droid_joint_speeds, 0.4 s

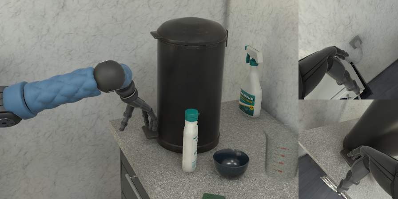R joints 42 115 -66 104 75 -53 76, 272 -694 91, -6 16 -99, 33 -93 -17, 96, tips 17 -13 122, 29 106 123, 6 107 125, -18 107 121. L joints 112 5 -81 86 73 -96 79, 496 -55 328, 0 0 -100, -100 0 0, 96, tips 17 13 122, 29 -106 123, 6 -107 125, -18 -107 121. Torso joints 475. Camera -1305 -377 958, 88 -21 -43, -23 -97 0

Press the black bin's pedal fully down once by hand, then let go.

[-0.04, -0.08, -0.11, 0.00, -0.14, 0.11, 0.15, 0.00, 0.000, 0.000, 0.000, 0.000, 0.000, 0.000, 0.000, 0.000, 0.000, 0.000, 0.000, 0.000, 0.00, -0.02, 0.00, -0.02, 0.00, 0.00, -0.01, 0.00, 0.000, 0.000, 0.000, 0.000, 0.000, 0.000, 0.000, 0.000, 0.000, 0.000, 0.000, 0.000, 0.000]
